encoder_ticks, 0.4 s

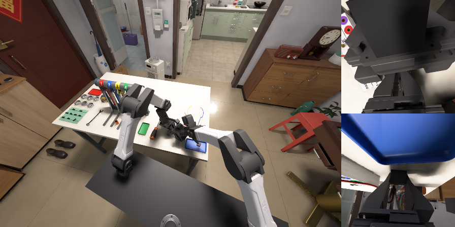R joints 48 49 89 5 69 -25, 386 134 14, 11 66 -75, -99 16 0, 30. L joints 4 39 105 43 62 78, 398 160 42, -13 -46 -88, -97 26 1, 5. Camera 23 30 740, 57 25 -78, 40 -92 0
2600,2608,3060,2101,2836,1763,30,2091,2490,3240,2535,2756,2930,5

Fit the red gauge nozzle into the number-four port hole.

2600,2609,3062,2102,2829,1764,47,2094,2489,3244,2532,2759,2931,20
